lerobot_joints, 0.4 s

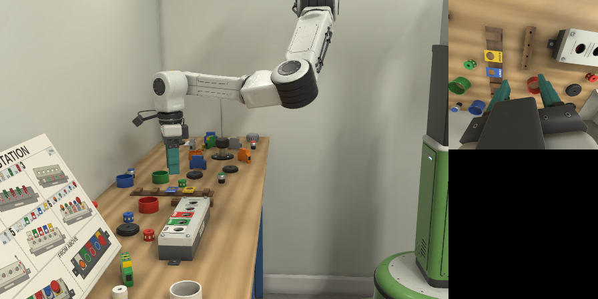R joints -83 59 103 113 123 92 -51, 732 211 111, 0 1 -100, -31 95 1, 61. Torso joints 541. Base. Camera 435 1451 459, 12 -97 -23, -99 -12 -3
{"j1.pos": -83.2, "j2.pos": 59.2, "j3.pos": 102.5, "j4.pos": 113.3, "j5.pos": 123.2, "j6.pos": 92.1, "j7.pos": -50.9, "grip.pos": 64, "t1.pos": 540.6, "forward.pos": 0.0, "left.pos": 0.0, "turn_left.pos": 0.0}

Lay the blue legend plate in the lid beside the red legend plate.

{"j1.pos": -74.0, "j2.pos": 59.5, "j3.pos": 105.0, "j4.pos": 113.3, "j5.pos": 123.8, "j6.pos": 89.9, "j7.pos": -43.9, "grip.pos": 64, "t1.pos": 540.6, "forward.pos": 0.0, "left.pos": 0.0, "turn_left.pos": 0.0}
